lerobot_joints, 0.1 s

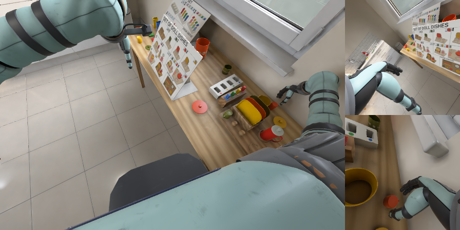R joints 4 57 36 52 72 -81 12, 288 -752 88, -20 16 -97, 76 -60 -26, 50, tips 13 8 105, 18 70 106, 4 71 105. L joints 92 32 -61 98 93 -117 118, 522 -13 355, 0 0 -100, -100 0 0, 81, tips 13 10 103, 18 -89 104, 3 -89 105. Torso joints 253. Base. Camera 117 -27 649, 42 -18 -89, -33 -94 4
{"right_j1.pos": 4.2, "right_j2.pos": 56.6, "right_j3.pos": 35.6, "right_j4.pos": 51.5, "right_j5.pos": 72.4, "right_j6.pos": -81.4, "right_j7.pos": 11.5, "right_grip.pos": 62, "right_thumb_x.pos": 12.6, "right_thumb_y.pos": 7.7, "right_thumb_z.pos": 104.9, "right_index_x.pos": 17.6, "right_index_y.pos": 70.3, "right_index_z.pos": 105.5, "right_middle_x.pos": 3.6, "right_middle_y.pos": 70.9, "right_middle_z.pos": 105.5, "left_j1.pos": 91.9, "left_j2.pos": 32.3, "left_j3.pos": -61.4, "left_j4.pos": 98.1, "left_j5.pos": 93.5, "left_j6.pos": -116.9, "left_j7.pos": 118.2, "left_grip.pos": 100, "left_thumb_x.pos": 12.7, "left_thumb_y.pos": 10.3, "left_thumb_z.pos": 103.3, "left_index_x.pos": 17.8, "left_index_y.pos": -89.0, "left_index_z.pos": 104.3, "left_middle_x.pos": 3.4, "left_middle_y.pos": -89.5, "left_middle_z.pos": 105.3, "t1.pos": 252.6, "forward.pos": 0.0, "left.pos": 0.0, "turn_left.pos": 0.0}

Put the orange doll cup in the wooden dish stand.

{"right_j1.pos": 5.7, "right_j2.pos": 56.7, "right_j3.pos": 34.9, "right_j4.pos": 48.3, "right_j5.pos": 71.3, "right_j6.pos": -79.4, "right_j7.pos": 9.7, "right_grip.pos": 63, "right_thumb_x.pos": 12.7, "right_thumb_y.pos": 7.5, "right_thumb_z.pos": 104.9, "right_index_x.pos": 17.6, "right_index_y.pos": 70.5, "right_index_z.pos": 105.5, "right_middle_x.pos": 3.6, "right_middle_y.pos": 71.1, "right_middle_z.pos": 105.5, "left_j1.pos": 91.9, "left_j2.pos": 32.3, "left_j3.pos": -61.4, "left_j4.pos": 98.1, "left_j5.pos": 93.5, "left_j6.pos": -117.0, "left_j7.pos": 118.2, "left_grip.pos": 100, "left_thumb_x.pos": 12.7, "left_thumb_y.pos": 10.3, "left_thumb_z.pos": 103.3, "left_index_x.pos": 17.8, "left_index_y.pos": -89.0, "left_index_z.pos": 104.3, "left_middle_x.pos": 3.4, "left_middle_y.pos": -89.5, "left_middle_z.pos": 105.3, "t1.pos": 252.6, "forward.pos": 0.0, "left.pos": 0.0, "turn_left.pos": 0.0}
